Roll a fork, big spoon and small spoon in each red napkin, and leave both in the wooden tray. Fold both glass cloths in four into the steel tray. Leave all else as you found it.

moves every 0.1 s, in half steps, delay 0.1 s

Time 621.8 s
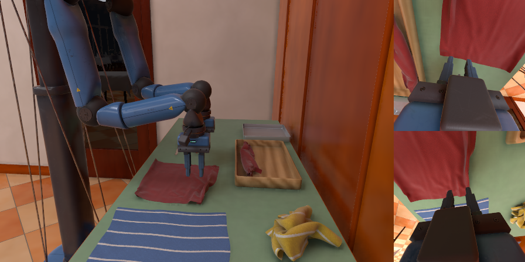C516 R500593457500600500599499487030e422543470 L507593508501600500401501513030e445539559

R513498500500500500500 L513498494
hold
hold
hold
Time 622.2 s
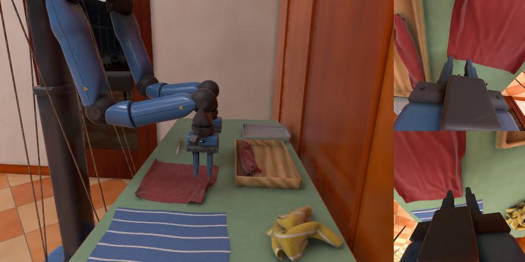C516 R505593457500600500599500487030e426542469 L511593506500600500401500514030e449537556

hold
R500498489 L490502518
R497496478 L479502537
R493494470 L471502551
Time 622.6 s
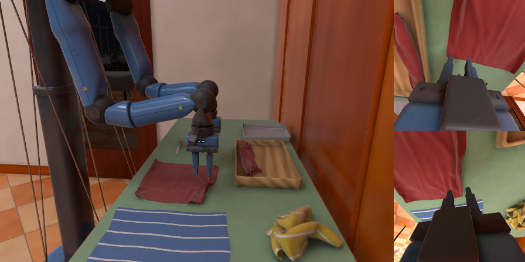C516 R505593455500600500599500487030e426542469 L510593509500600500401500514030e446539559

R491492465 L466502560
R491492459 L461502569
R493492453 L458504577
R492492451 L455506580
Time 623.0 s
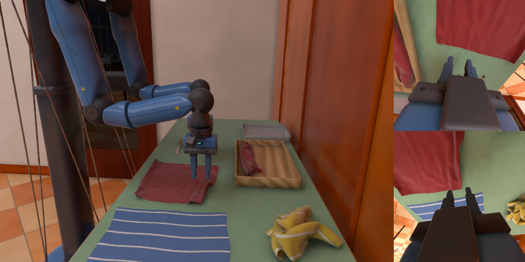C516 R503592448500600500599500487030e426542467 L503594521501600500401501514030e438542567

R491492448 L454506583
R491492448 L453504585
R493492449 L454504583
R492490451 L455504580
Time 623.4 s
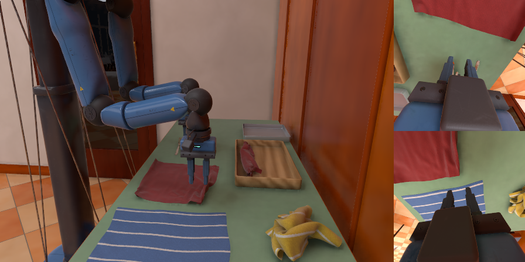C516 R501590435500600500599500487030e428542464 L491595542501600500401501514030e419545580

R493492453 L459504575
R494494458 L462504567
R494494464 L466504560
R495494471 L473504548
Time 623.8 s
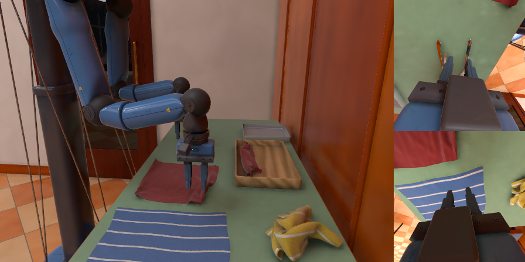C516 R500588426500600500599500487030e429541461 L483596556501600500401501514030e408544584

R495496477 L481502536
R498498489 L489500519
hold
hold
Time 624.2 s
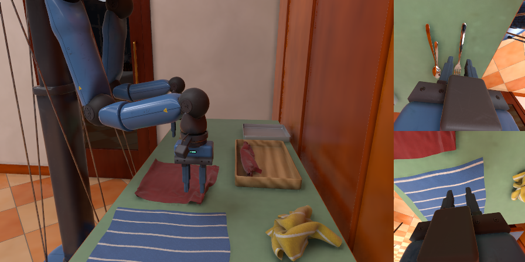C516 R499588421500600500599500487030e430541459 L479596564501600500401501514030e401543584

hold
L501508503
L501516504499498502500
L499524504
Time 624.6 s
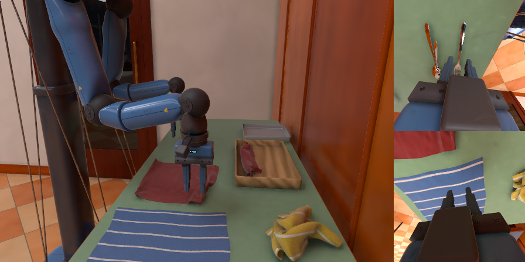C516 R499588421500600500599500487030e430541459 L479598565500600500401500513030e401543584

L501528504500498500500
L498530506
L500530506501498498500
L500530506
